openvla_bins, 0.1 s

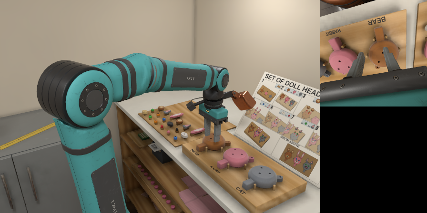R 192 108 1102, 4 91 40, -47 -34 81, 44. Base. Camera 666, -3 -91 -41

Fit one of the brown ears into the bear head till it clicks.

122 122 144 128 128 128 102 128 128 128
